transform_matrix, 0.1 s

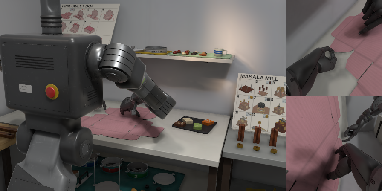R 620 3 13, 62 3 -78, -3 100 1, 55, tips 11 -2 125, 12 94 126, 6 44 69, -10 41 61, -21 40 56. L 608 221 7, -4 -10 -99, -95 31 0, 0, tips 32 -78 94, 28 -112 118, 5 -40 64, -10 -37 59, -22 -38 54. Base. Camera -773 -611 536, 90 35 -26, 36 -93 2
right matrix: -0.781 -0.031 0.623 0.620 -0.018 0.999 0.027 0.003 -0.624 0.010 -0.781 0.013; gripper: 0.055; thumb: 0.011 -0.002 0.125; index: 0.012 0.094 0.126; middle: 0.006 0.044 0.069; ring: -0.010 0.041 0.061; little: -0.021 0.040 0.056
left matrix: -0.311 -0.950 -0.036 0.608 -0.945 0.313 -0.096 0.221 0.102 0.004 -0.995 0.007; gripper: 0.000; thumb: 0.032 -0.078 0.094; index: 0.028 -0.112 0.118; middle: 0.005 -0.040 0.064; ring: -0.010 -0.037 0.059; little: -0.022 -0.038 0.054
base: 0.000 0.000 0.000

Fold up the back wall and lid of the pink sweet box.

right matrix: -0.787 -0.031 0.616 0.618 -0.023 1.000 0.021 0.003 -0.616 0.003 -0.788 0.008; gripper: 0.050; thumb: 0.015 0.004 0.126; index: 0.015 0.090 0.127; middle: 0.006 0.044 0.067; ring: -0.010 0.041 0.060; little: -0.021 0.040 0.054
left matrix: -0.317 -0.947 -0.053 0.608 -0.908 0.319 -0.272 0.219 0.275 -0.038 -0.961 0.003; index: 0.031 -0.113 0.119; ring: -0.010 -0.037 0.060
